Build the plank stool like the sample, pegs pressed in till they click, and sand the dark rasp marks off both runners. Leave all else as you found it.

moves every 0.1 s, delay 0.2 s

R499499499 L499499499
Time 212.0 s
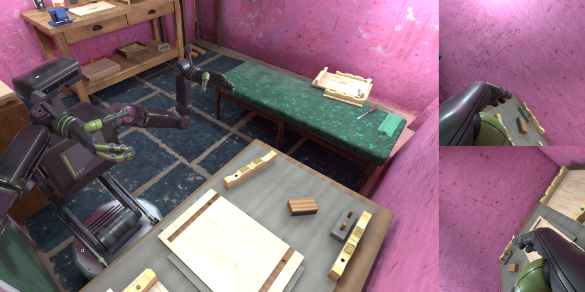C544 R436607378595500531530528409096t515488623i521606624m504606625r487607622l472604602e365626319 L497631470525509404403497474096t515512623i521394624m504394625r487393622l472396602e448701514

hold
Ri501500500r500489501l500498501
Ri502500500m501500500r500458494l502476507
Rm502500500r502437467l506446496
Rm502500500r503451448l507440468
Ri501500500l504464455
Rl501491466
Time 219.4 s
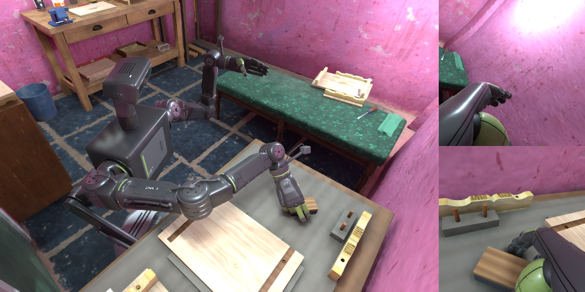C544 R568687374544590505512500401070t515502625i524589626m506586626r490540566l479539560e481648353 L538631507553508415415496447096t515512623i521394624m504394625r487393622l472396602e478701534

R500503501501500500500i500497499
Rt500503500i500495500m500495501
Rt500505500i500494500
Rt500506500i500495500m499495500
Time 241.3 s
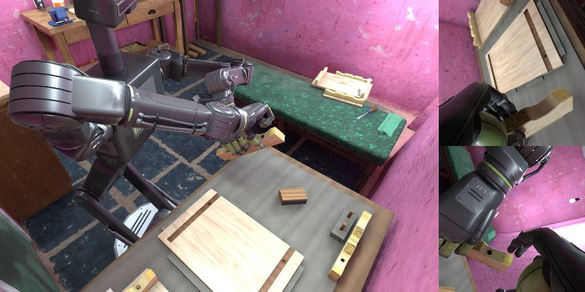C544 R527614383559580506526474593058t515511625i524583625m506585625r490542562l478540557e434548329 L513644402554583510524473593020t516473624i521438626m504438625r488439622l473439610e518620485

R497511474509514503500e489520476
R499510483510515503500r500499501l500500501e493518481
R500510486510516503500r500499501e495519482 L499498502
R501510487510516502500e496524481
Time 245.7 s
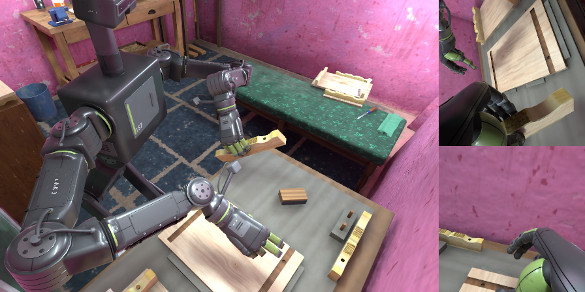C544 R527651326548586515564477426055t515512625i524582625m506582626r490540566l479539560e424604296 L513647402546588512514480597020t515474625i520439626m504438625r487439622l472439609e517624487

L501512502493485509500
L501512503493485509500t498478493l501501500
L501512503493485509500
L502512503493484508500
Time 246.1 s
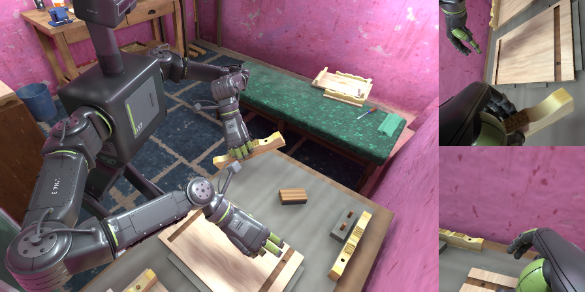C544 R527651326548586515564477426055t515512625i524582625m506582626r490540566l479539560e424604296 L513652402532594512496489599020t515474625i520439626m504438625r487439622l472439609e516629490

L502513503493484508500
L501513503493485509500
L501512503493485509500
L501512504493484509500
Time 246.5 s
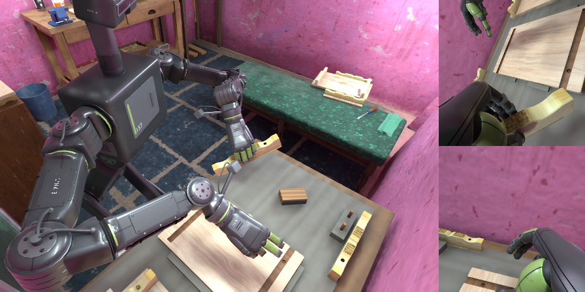C544 R527651326548586515564477426055t515512625i524582625m506582626r490540566l479539560e424604296 L514659403515599507471497596020t515474625i520439626m504438625r487439622l473439609e512637494

L501512504494485509500
L501513503494485509500
L501513503493485508500
L501514504493484508500
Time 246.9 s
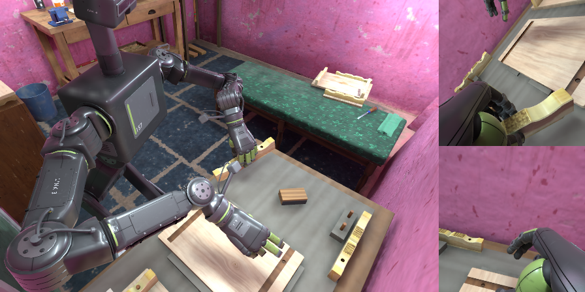C544 R527651326548586515564477426055t515512625i524582625m506582626r490540566l479539560e424604296 L514664404501600500453500588020t515474624i520439626m504438625r487439622l473439610e509641497

L501515504493485508500
L500517503495488507500
L500518502496492505500
L500511502498496502500
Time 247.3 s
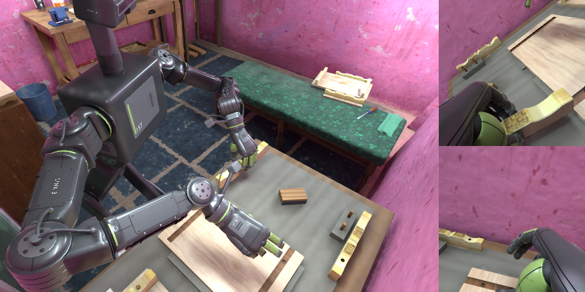C544 R527651326548586515564477426055t515512625i524582625m506582626r490540566l479539560e424604296 L514672404488598488432501574020t514474624i520439626m504438625r487439622l473439610e503649502

hold
L499499501500500500500
hold
hold
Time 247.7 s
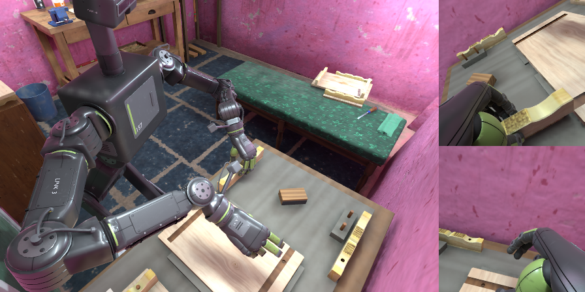C544 R527651326548586515564477426055t515512625i524582625m506582626r490540566l479539560e424604296 L514676404485598485428500570020t514474624i520439626m504438625r487439622l473439610e501651503

L499500500500499499500
L498503499500498498500i500512496l499501500
L495503497
L493502495
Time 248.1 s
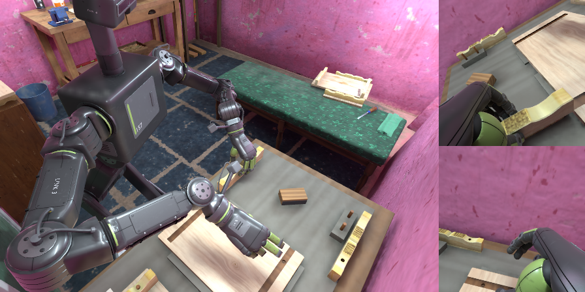C544 R527651326548586515564477426055t515512625i524582625m506582626r490540566l479539560e424604296 L514677404485598484428500569020t514474624i520439626m504438625r487439622l473439610e501651503

L494502495
L496504496l500502500
L496502496
L494500495
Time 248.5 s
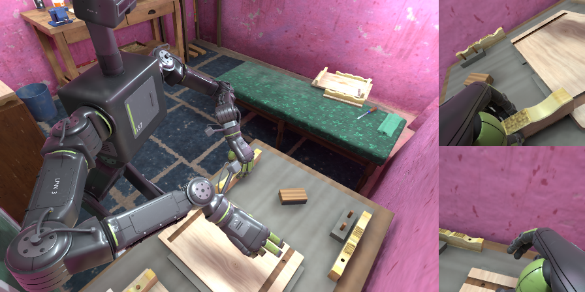C544 R527651326548586515564477426055t515512625i524582625m506582626r490540566l479539560e424604296 L512678402487598484427501569020t514474624i521439626m504438625r487439622l472439610e500653501

L493498494l501503499
L493498493
L495498496
hold
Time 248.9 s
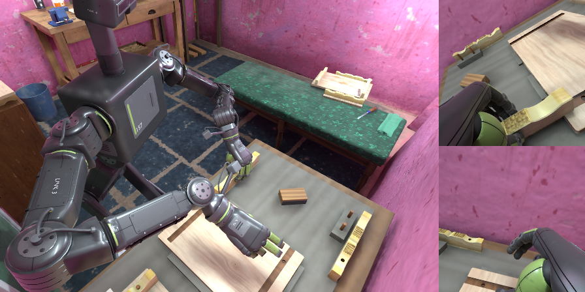C544 R527651326548586515564477426055t515512625i524582625m506582626r490540566l479539560e424604296 L510679399487598484427501569020t514474625i521439626m504439625r487439622l472440610e500655498

hold
hold
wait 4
L492498493501500500500
L484497483501501499500
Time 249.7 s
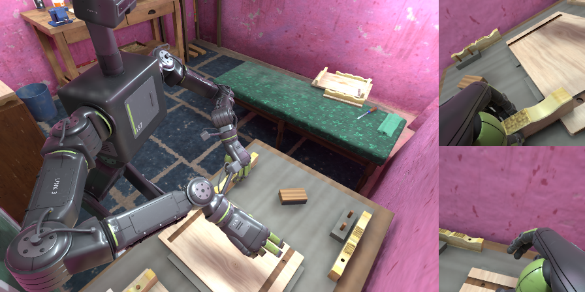C544 R527651326548586515564477426055t515512625i524582625m506582626r490540566l479539560e424604296 L509679399487598484427501569020t514474625i521439626m504439625r487439621l472440610e500655497

L478497475501501499500e505504469
L474499471
L471499469
L470499467
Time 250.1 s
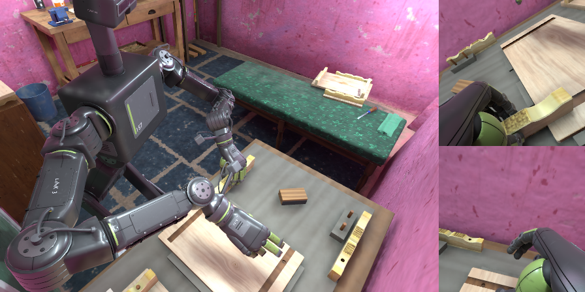C544 R527651326548587515563477426055t515512625i524582625m506582626r490540566l479539560e424604296 L502679391487598486428501569020t514474625i521439626m504439625r487439621l472441609e501657485

L469499466
L469499467r501503499l502501500
L469499466
L470499467e490500459
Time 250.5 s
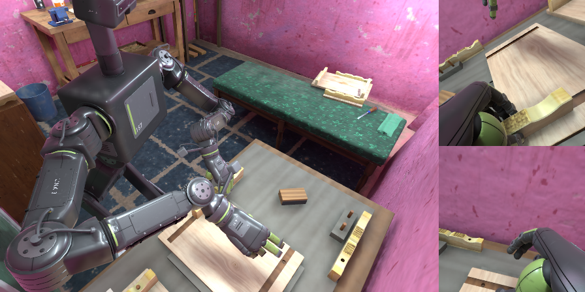C544 R527651326548586515563477426055t515512625i524582625m506582626r490540566l479539560e424604296 L489679376487598486428501569020t514474624i521439626m504439625r487440621l472441609e498661467

L472499471e490498463
L476499476e494494469
L482499482e499491478
L488499488e501490485
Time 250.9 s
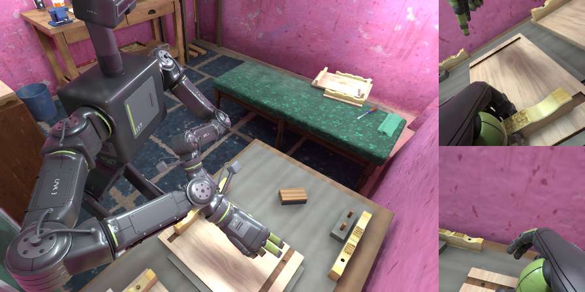C544 R527651326548586515563477426055t515512625i524582625m506582626r490540566l479539560e424604296 L477679363487598486428501569020t514474624i521439626m504439625r488439621l473440610e494660452

L492499492t500478493l500502499e502491489
L493499494500500500500e502493491
Le501495494
L498498500
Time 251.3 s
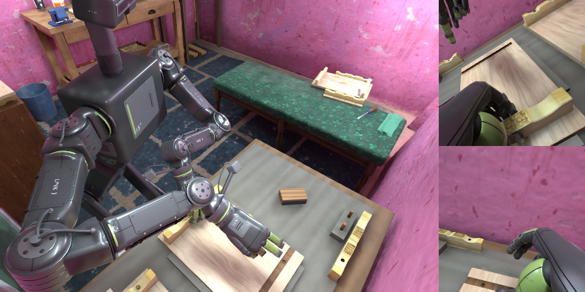C544 R527651326548586515564477426055t515512625i524582625m506582626r490540566l479539560e424604296 L472679358487598485428501569020t514474624i521439626m504439625r488439621l473440610e495657447

Lt501478493l500501500
hold
Lt501483495i500509497m501503499r500502499
L499499501t500494499i500503499m500501500r500501500l500501500e502497499
L499500500t500501500i500499500m500499500r500499500l500499500e504495498
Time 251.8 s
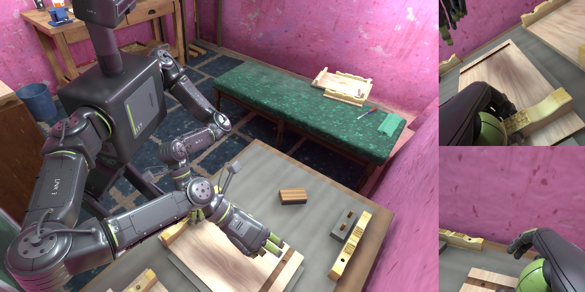C544 R527651326548586515564477426055t515512625i524582625m506582626r490540566l479539560e424604296 L471679357487598486428501569020t514474624i521439626m504439625r488439621l473440610e495656446

Lt500503500i500497500m500497500r500497500l500497500e503496498
Lt500504500i500495500m500495500r500495500l500494500
R500498501 L499499501t501509500i500487500m500488500r500489500l500488500
Lt501506500i500489500m500490500r500489500
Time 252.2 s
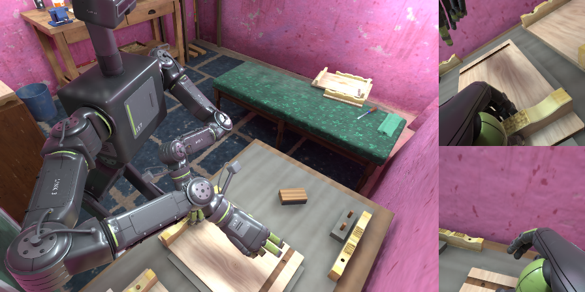C544 R527651326548586515564477426055t515512625i524582625m506582626r490540566l479539560e424604296 L471679357487598486428501569026t514477625i521437626m504436625r488437621l473438610e496655446

Lt501501500i500494500l500490499
hold
L499494502l500497500e504494498
L499482501e512480494
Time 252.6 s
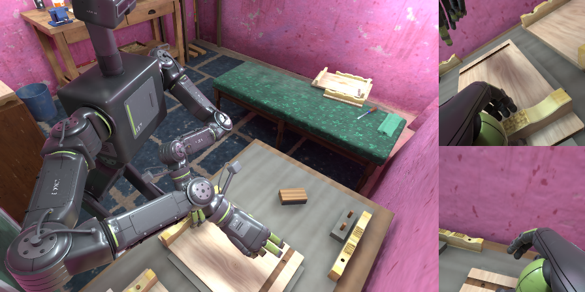C544 R527651326548586515563477426055t515512625i524582625m506582626r490540566l479539560e424604296 L471679356487598486428501569041t515482625i521426626m504426625r488425622l473424609e496655445

L500473501e517469491
L500473501e516468491
L499479501e511475493
L499488501e505486496
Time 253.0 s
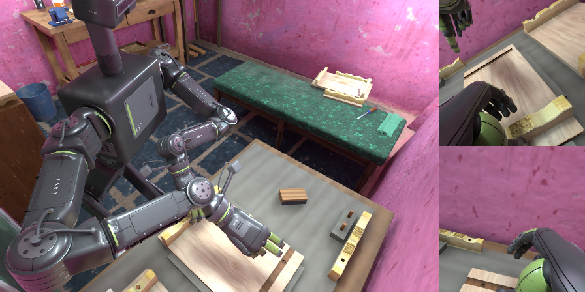C544 R527651326548586515564477426055t515512625i524582625m506582626r490540566l479539560e424604296 L471671357487598486428501569041t515481625i521426626m504426625r488425622l473423609e500647443

L499495501
hold
hold
B501502502
B504512508
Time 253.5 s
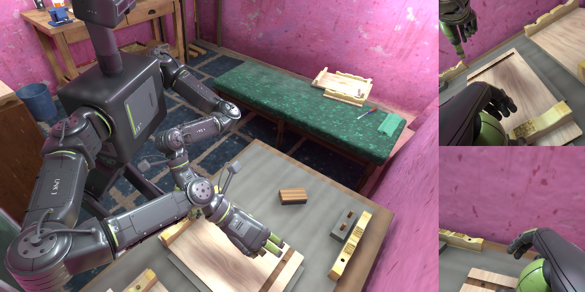C544 R527651326548586515564477426055t515512625i524582625m506582626r490540566l479539560e424604296 L471667357487598486428500569041t515481625i521426626m504426625r488425622l473423609e503641442

B509527517
B514541525
B516549530
B516550531
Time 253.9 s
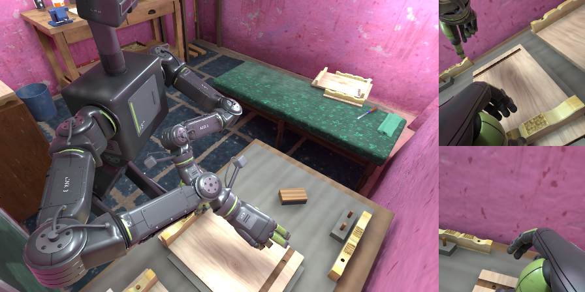C544 R537651339548586517567477429055t515512625i524582625m506582626r490540566l479539560e437604305 L480667367488598486425500566041t515481625i521426626m504426625r488425622l473423609e509641455

B515544527
B511532519
B505515510
hold
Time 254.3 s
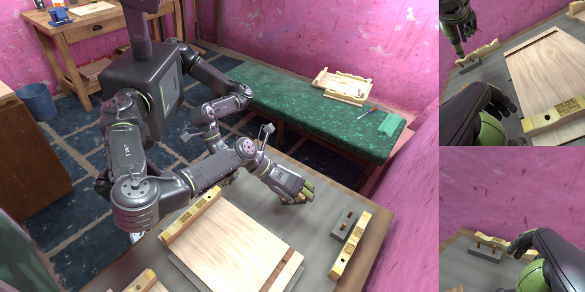C544 R556650366546587520572477435055t515512625i524582625m506582626r490540566l479539560e455604320 L497667389488598484420500560041t515481625i521426626m504426625r488425622l473423609e517641474

hold
hold
hold
hold
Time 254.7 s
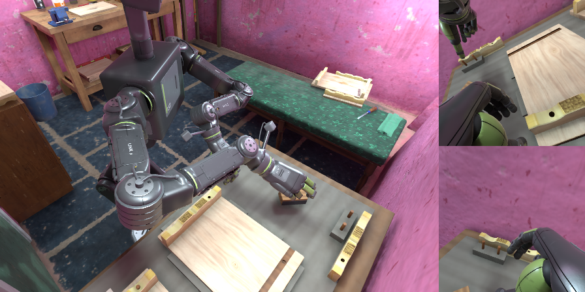C544 R556650366546586521572477435055t515512625i524582625m506582626r490540566l479539560e458604324 L496667389489598485420500560041t515481625i521426626m504426625r488425622l473423609e518641478

hold
hold
hold
hold
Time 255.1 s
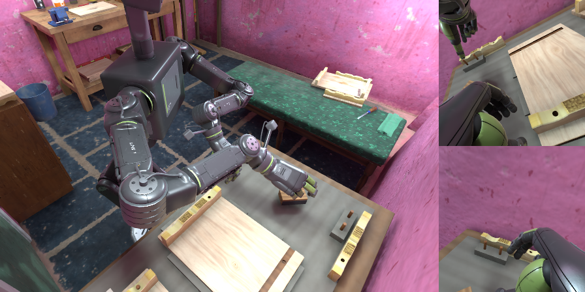C544 R557651368546587521573477435055t515512625i524582625m506582626r490540566l479539560e459604324 L498667391489598484420500560041t515481625i521426626m504426625r488425622l473423609e518641479

R507502490501500502500t500498500i500502500m500503500
R516506480501500503500t500496500i500503500m500504500
R523508470502500504500
R526510465503500505500t500498500
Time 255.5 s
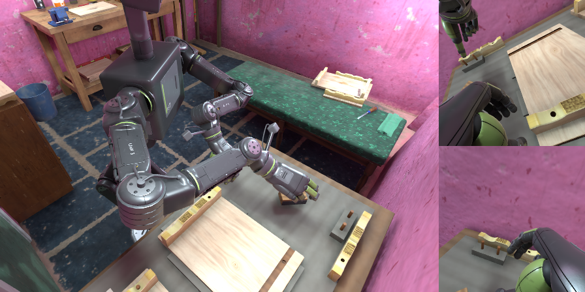C544 R560652363544587522573480435059t515510625i524584625m506584626r490540566l479539560e459604324 L497667390489598484420500560041t515481625i521426626m504426625r488425622l473423609e518641479

R527510461503500506500
R526510461503500506500
R527510462502500505500
R526510463502500505500
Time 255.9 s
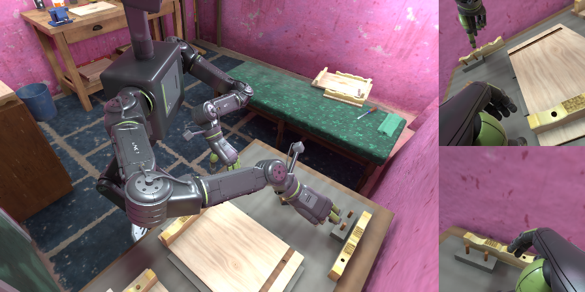C544 R571657346536590526575490434062t515508625i524585625m506585626r490540566l479539560e463604326 L498667390489598484420500560041t515481625i521426626m504426625r488425622l473423609e518641479

R524509467502500505500
R520508471502500504500
R516506478501500503500
R511504484501500502500
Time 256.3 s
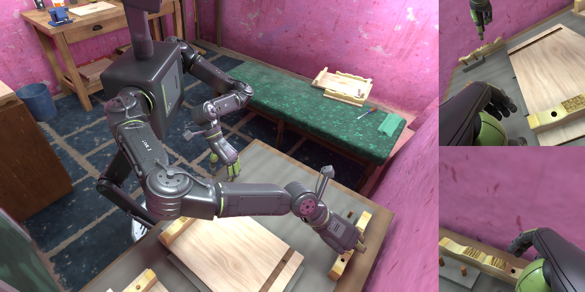C544 R582662331529591530576498434062t515508625i524585625m506585626r490540566l479539560e473605331 L498667390489598484420500560041t515481625i521426626m504426625r488425622l473423609e518641479

R505501492
hold
R498498502499501500500
R498498502
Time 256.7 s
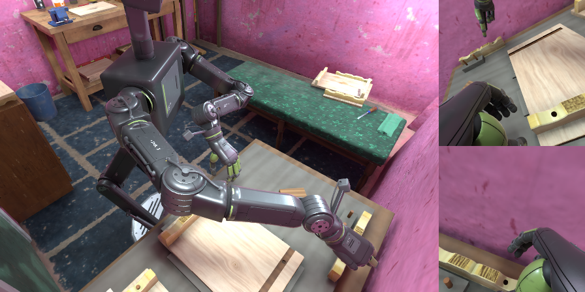C544 R585664327527591531576500435062t515508625i524585625m506585626r490540566l479539560e477608334 L498667390489598484420500560041t515481625i521426626m504426625r488425622l473423609e518641479

hold
R499500501t500505500i500495500m500495500
R499512498
R498525496i500495500m500495500
